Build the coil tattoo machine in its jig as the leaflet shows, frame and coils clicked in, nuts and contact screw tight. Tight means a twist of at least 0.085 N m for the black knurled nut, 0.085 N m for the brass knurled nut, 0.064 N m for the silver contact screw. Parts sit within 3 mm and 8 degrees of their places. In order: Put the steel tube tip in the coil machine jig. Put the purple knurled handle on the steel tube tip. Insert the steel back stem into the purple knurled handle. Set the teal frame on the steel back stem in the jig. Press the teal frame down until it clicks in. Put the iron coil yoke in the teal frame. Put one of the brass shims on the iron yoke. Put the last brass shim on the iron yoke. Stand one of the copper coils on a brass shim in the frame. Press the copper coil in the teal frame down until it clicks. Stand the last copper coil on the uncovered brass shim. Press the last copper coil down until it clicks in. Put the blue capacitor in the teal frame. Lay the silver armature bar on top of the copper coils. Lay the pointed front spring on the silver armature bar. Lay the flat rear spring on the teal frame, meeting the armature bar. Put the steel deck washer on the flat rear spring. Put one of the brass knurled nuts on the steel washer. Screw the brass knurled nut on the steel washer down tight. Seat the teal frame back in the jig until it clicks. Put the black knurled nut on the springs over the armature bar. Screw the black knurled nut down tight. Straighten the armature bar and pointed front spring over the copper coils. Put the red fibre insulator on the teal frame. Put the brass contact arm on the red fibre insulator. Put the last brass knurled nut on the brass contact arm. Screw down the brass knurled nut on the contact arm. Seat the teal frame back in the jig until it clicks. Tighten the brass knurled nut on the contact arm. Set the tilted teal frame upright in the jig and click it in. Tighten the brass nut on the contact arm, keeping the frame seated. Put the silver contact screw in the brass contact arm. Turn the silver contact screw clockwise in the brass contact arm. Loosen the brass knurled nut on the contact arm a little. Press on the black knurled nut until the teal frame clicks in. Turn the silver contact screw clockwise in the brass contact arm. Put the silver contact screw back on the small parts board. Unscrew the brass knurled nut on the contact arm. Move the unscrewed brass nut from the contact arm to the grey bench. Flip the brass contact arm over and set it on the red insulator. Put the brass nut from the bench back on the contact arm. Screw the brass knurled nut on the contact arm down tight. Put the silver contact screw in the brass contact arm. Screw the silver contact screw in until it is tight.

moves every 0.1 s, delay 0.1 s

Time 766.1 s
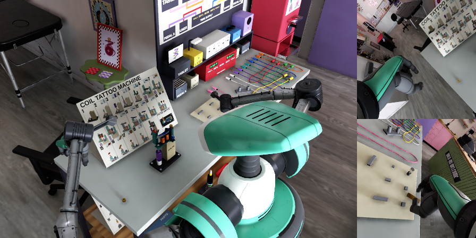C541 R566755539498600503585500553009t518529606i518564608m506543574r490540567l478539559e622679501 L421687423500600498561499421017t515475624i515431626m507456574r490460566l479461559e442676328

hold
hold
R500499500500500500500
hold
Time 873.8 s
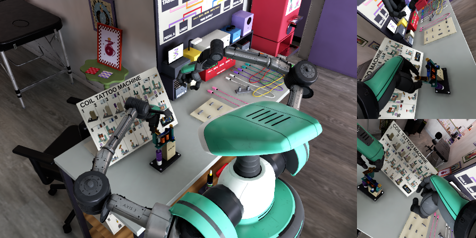C541 R507687520500600499415501553007t517531606i518563608m507544574r490540566l478539560e610660502 L473712487500600503476503403008t514470624i515436626m506457574r490460566l479461559e440677383

hold
hold
hold
Lt501497501i501505500
Lt501496501i501506500
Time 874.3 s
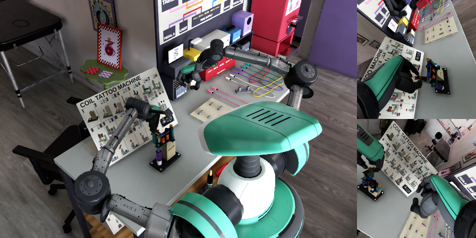C541 R507687520500600499415501553007t517531606i518563608m507544574r490540566l478539560e610660502 L473712487501600503476503403008t514470624i515436626m506457574r490460566l479461559e440677383

L501499500t501496500i501506500
Lt500494500i499501500
Lt500497499i500503499
Lt501493498i501508498m500500499r500500499l500500499
Lt501490496i502511496m500500497r500500497l501500497
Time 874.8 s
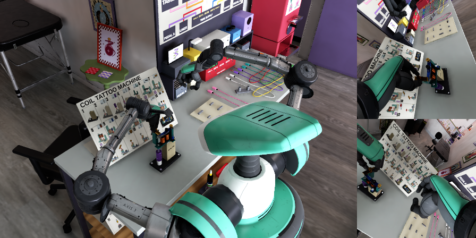C541 R507687520500600499415501553007t517531606i518563608m507544574r490540566l478539560e610660502 L474712487501600503476503403002t515466625i516440626m506457574r490460566l479461559e440677383

Lt501491497
Lt501490497i501511496m500500497r500500497l501499497
Li501510497m500500497r500500497l501500498
Lm500500497l500500498
Lm500500497r500500497l500500498
hold
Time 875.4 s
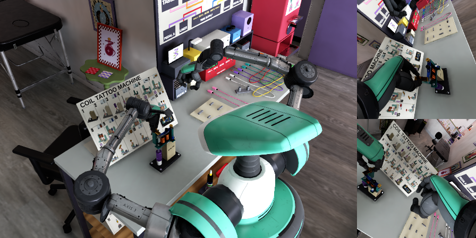C541 R507687520500600499415501553007t517531606i518563608m507544574r490540566l478539560e610660502 L474712487501600503476503403001t515465624i516442626m506457569r490460561l479461555e440677383

Lm500500497r500499497l500499498
hold
Lm500500497r500499498l500499498
hold
Lt501489497i502512496m500499498r499499499l500499499
Lt503480493i504520492m500499500
Lt504470487i506530485
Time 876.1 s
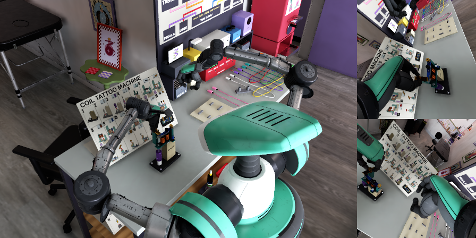C541 R507688520500600499415501553007t517531606i518563608m507544574r490540566l478539560e610660502 L474712487501600503476503403002t515465624i516442626m506456564r490458557l478459551e440677383

Lt504469486i505531484m500499500r500499500
Lm500500499r500499499
hold
Lm500500499
hold
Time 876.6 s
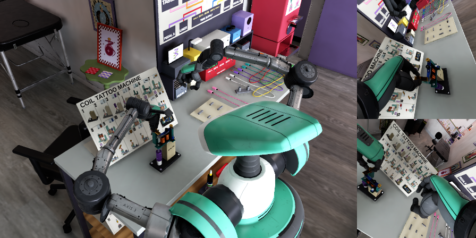C541 R507687520500600499415501553007t517531606i518563608m507544574r490540566l478539560e610660502 L474712487501600503476503403001t514464624i516442626m506455563r490457556l478458551e440677383

hold
L499499500500507500500e500500500
L499499500500512500500
L499499500500510500500
hold
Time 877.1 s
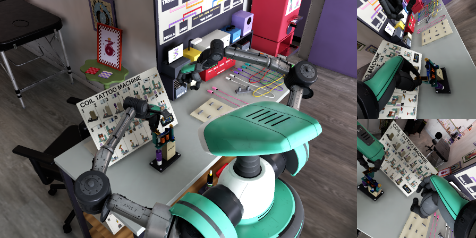C541 R507688520500600499415501553007t517531606i518563608m507544574r490540566l478539560e610661502 L473712487501600503466503406001t515464624i516442626m506455563r490457556l478458551e440677383

hold
hold
L500500500500507500500
L500500500500513500500
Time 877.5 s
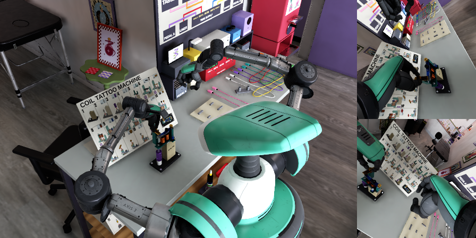C541 R507687520500600499415501553007t517531606i518563608m507544574r490540566l478539560e610661502 L473712487501600503464504407001t516464624i516442626m506455563r490457556l478458551e440678384

L500499500500511500500
hold
hold
hold
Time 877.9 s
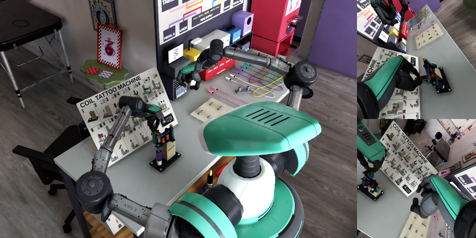C541 R507688520500600499415501553007t517531606i518563608m507544574r490540566l478539560e610661502 L473712487502600503453504412001t517464624i516442626m506455563r490457556l478458551e441680385

L500500500500506500500
L500500500500512500500
L500499500500511500500
Lt499470486
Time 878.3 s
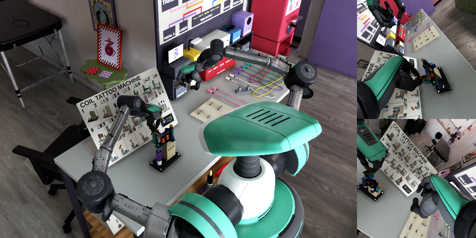C541 R507687520500600499415501553007t517531606i518563608m507544574r490540566l478539560e610661502 L473712487502600503445504417001t518464624i516442626m506455563r490457556l478458551e441681386

hold
hold
hold
L498500500500506500500
L499499500500512500500
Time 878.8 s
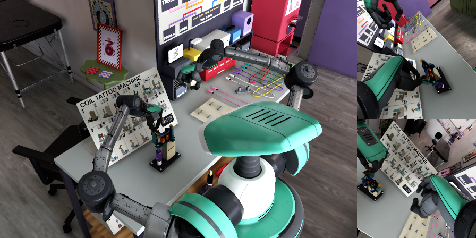C541 R507687520500600499415501553007t517531606i518563608m507544574r490540566l478539560e610661502 L474712487502600503442503418000t517464624i516443626m506455563r490457556l478458551e442682388

L499499500500510500500
hold
hold
hold
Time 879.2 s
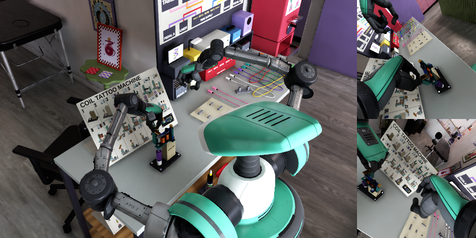C541 R507687520500600499415501553007t517531606i518563608m507544574r490540566l478539560e610661502 L474712487503600503434504425000t518464624i516443626m506455563r490457556l478458551e442683389

L498500500500507500500t498471487i506531484
L499500500500512500500
L499499500500510500500e504499508
hold
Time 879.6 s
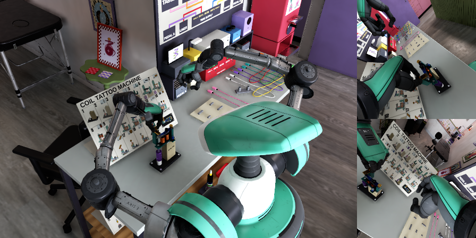C541 R507687520500600499415501553007t517531606i518563608m507544574r490540566l478539560e610661502 L474712487503600502427504432000t517464624i516443626m506455563r490457556l478458551e443684391

hold
hold
Lt497471486i506531483
L498500500500504501500
L499500500500510501500
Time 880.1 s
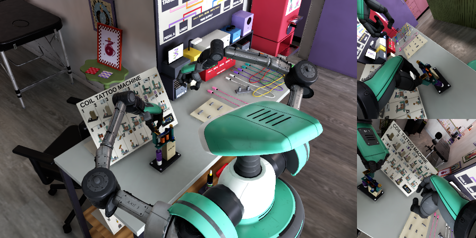C541 R507688520500600499415501553007t517531606i518563608m507544574r490540566l478539560e610660502 L474712487503600502425504433000t517464624i516443626m506455563r490457556l478458551e443683392

L499499500500511500500
L499499501500507500500
hold
hold
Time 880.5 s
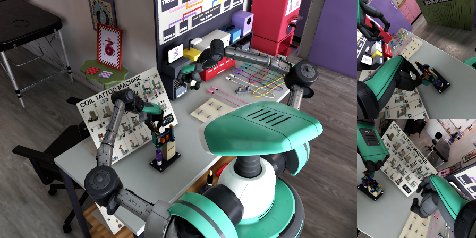C541 R507687520500600499415501553007t517531606i518563608m507544574r490540566l478539560e610660502 L474712486503600502418503443000t515461623i517448624m506455563r490457556l478458551e445684394

Lt505476488i504521488
Lt507477489
Lt504506503i499496503m500501511r500503510l501503508
hold
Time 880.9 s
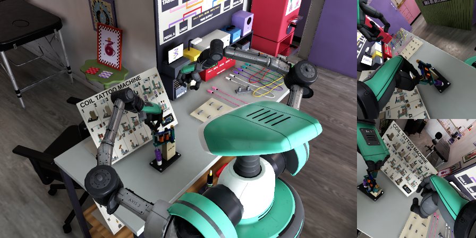C541 R507688520500600499415501553007t517531606i518563608m507544574r490540566l478539560e610660502 L473712487503600502418503443000t512458622i517451623m506455563r490457556l478458551e445684394

Li499499502
Lt502493498i501505498
Lt501493498i501504498
Lt500500499i499496499
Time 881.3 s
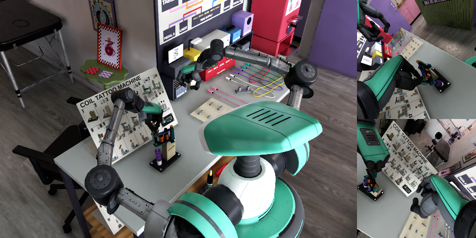C541 R507687520500600499415501553007t517531606i518563608m507544574r490540566l478539560e610660502 L474712487503600502418503443000t515462624i517449625m506456574r490460566l479461559e445683394

Lt500508501i498490501
Lt500510501i498488501
hold
Lt500504500
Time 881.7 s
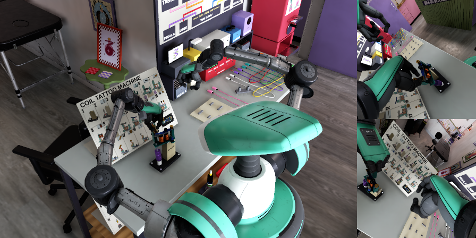C541 R507687520500600499415501553007t517531606i518563608m507544574r490540566l478539560e610660502 L474712487503600502418503443003t515466624i516440625m507456574r490460566l479461559e445683394

hold
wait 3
Rt500499501i499502502
Rt501493509i498510511
Rt501478517i497526517
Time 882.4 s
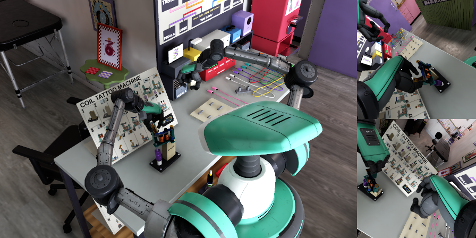C541 R507687520500600499415501553008t517531607i518563608m507544574r490540566l478539560e610660502 L474712487503600502418503443009t515470624i515436626m507456574r490460566l479461559e445683394

Rt499465515i497534513
Rt500466507i500527505
Rt498478500i501516499
Rt498491498i501507498
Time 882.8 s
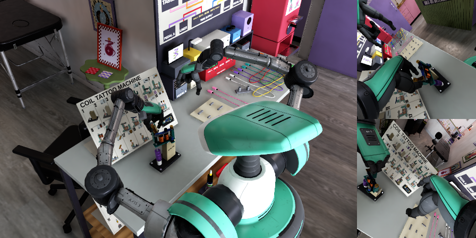C541 R507687520500600499415501553059t517497624i514599625m507544574r490540566l478539560e610660502 L474712487503600502418503443009t515470624i515436626m507456574r490460566l479461559e445683394

Rt498497499i500503499
hold
hold
Rt500510502i500490502 L500494500
Rt500516502i500489502 L500488500
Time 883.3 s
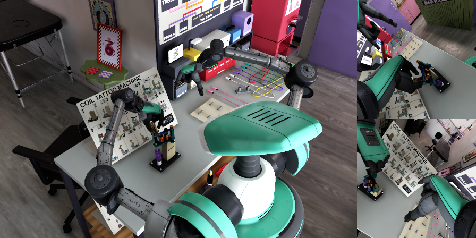C541 R507687520500600499415501553072t515488623i515605624m507544574r490540566l478539560e610660502 L473712487503600502418503443009t515470624i515436626m507456574r490460566l479461559e445683395

Rt500516501i500488501 L500481499
Rt500512500i500488500 L499479497
Rt500510500i500489500 L493482490
R499501499t500513500i500489500 L485487483
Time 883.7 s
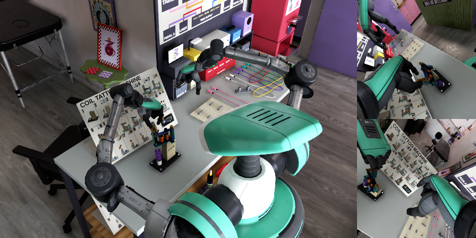C541 R507687520500600499415501553047t515505625i515590626m507544574r490540566l478539560e610660502 L473705487502600502418503443009t515470624i515436626m507456574r490460566l479461559e446681395

R496505494499503501500t500513500i500489500 L479491478
R493510488499507501500t500510500i500489500 L478494476e490498480
R491513485498509501500t500504500 L479496476e490499477
R490514484498509502500t500502499i500495499m500500499r500500499l501501499 L481496478
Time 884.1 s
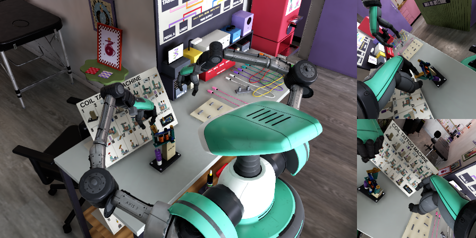C541 R506690518499600498417501556025t515519625i515576626m507544574r490540566l478539560e610660502 L466701479503600502418503443009t515470624i515436626m507456574r490460566l479461559e442680388

R490515484498509502500t500499500i500497500m499500500r500500501l501500500 L488498486
R490514484498509502500t500499500i500499500
R491515484498509502500t500504499i500496499m500500499r500500499l500500499
R491515485498508502500t500502500i500498500m500500501r501500500l500501500
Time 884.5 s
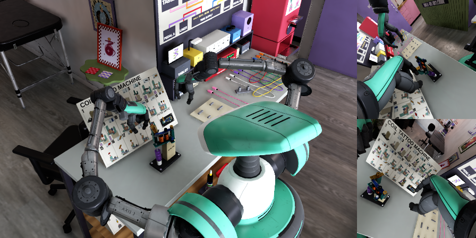C541 R502695511497600495425501566022t515520624i515571625m506544574r490540566l479539560e607658502 L461700473503600502418503443009t515470624i515436626m507456574r490460566l479461559e440680383

R490514485498508502500m500500501r501500500
R490514484498509502500t500504499i500495499m500500499r500500499l500500499
R490514484498509502500t499500500i500499500m500500501r499500500l500499500
R490514484498509502500t500504499i500496499m500500499r499500499l500500499
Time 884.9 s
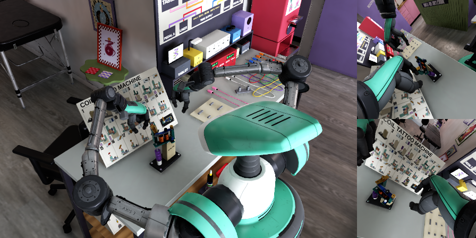C541 R498701505493600493433501575018t515523624i515569625m506544574r491540566l479540559e603655502 L461700473503600502418503443009t515470624i515436626m507456574r490460566l479461559e440680383

R490514484498509502500t500500501i500502501m500500501r500500501l500500501
R491515484498509501500t500502500i500498500
R491514485498508501500t500499501i500502501e480493500
R491513486499508502500e482495501
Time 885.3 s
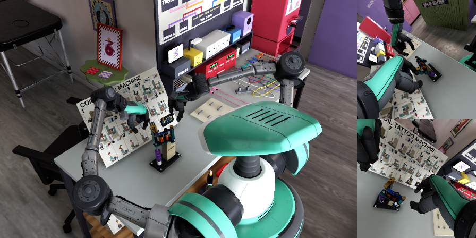C541 R494707499490599491443501582015t515525624i516568625m506543574r490540566l478539559e596650502 L461700473503600502418503443009t515470624i515436626m507456574r490460566l479461559e440680383

R494508490499505502500
hold
hold
hold
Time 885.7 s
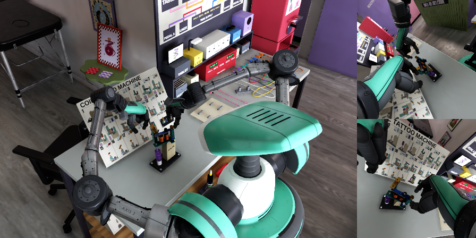C541 R491711495488599491450502586017t515524625i516569626m506543574r490540566l478539560e591649502 L461700473503600502418503443009t515470624i515436626m507456574r490460566l479461559e440680383

hold
R499506500t500501500
R499512500
R499513500
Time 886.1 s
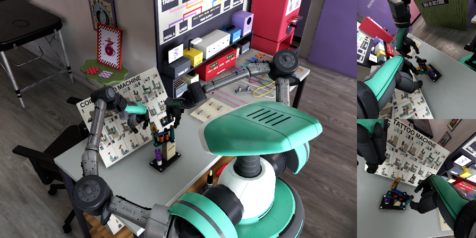C541 R491711495487599491449502586016t515525625i516569626m506543574r490540566l478539560e591649502 L461700473503600502418503443009t515470624i515436626m507456574r490460566l479461559e440680383

R500510500
R500509500
R501509499
R501509499
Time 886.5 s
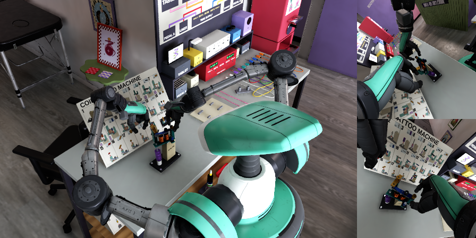C541 R491716495488599490449502586016t515525625i516569626m506543574r490540566l478539560e590650503 L461700473503600502418503443009t515470624i515436626m507456574r490460566l479461559e440680383

R500508500
R500505500
hold
hold
